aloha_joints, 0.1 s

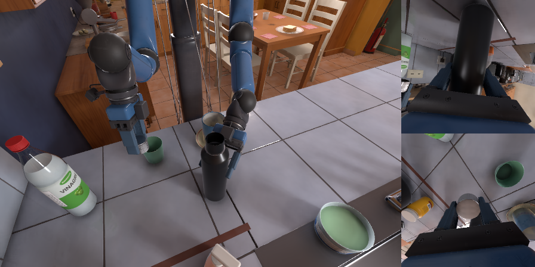R joints 16 31 92 0 -111 -80, 611 -373 204, 20 -6 -98, -88 43 -21, 48. L joints -27 40 39 52 -27 -60, 716 -193 124, 58 -69 -44, 77 64 0, 70. Torso joints 760. Camera 989 -322 559, -68 23 -70, 37 93 -5
[-0.464, 0.701, 0.687, 0.913, -0.474, -1.045, 0.75, 0.286, 0.549, 1.602, -0.006, -1.940, -1.405, 0.51, 0.760]

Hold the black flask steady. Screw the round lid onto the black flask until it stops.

[-0.464, 0.701, 0.689, 0.911, -0.477, -1.043, 0.62, 0.221, 0.647, 1.517, -0.001, -1.953, -1.425, 0.39, 0.760]
